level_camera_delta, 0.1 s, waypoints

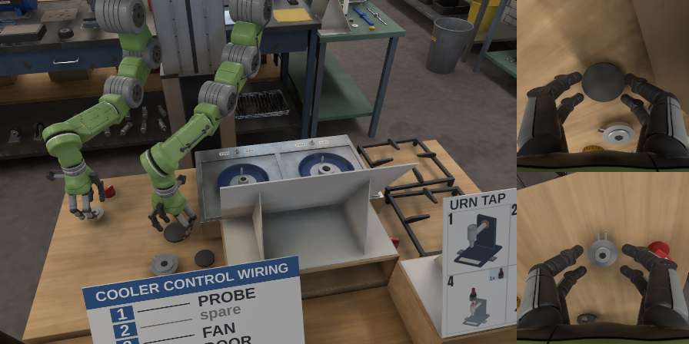R -508 829 780, 0 100 0, 2 0 100, 55, tips 19 -35 147, 18 35 146, -18 35 146, -18 -35 147. L -250 852 719, 0 100 0, 93 0 -36, 61, tips 18 38 147, 18 -38 147, -18 -39 147, -18 38 146. Base. Camera 880, 0 66 75, 100 1 0

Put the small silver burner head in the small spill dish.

R500523499500501499501t500501500i500500500m500500500 L499510499500500499501t500500500i500500500m500500500r500500500 B500500500
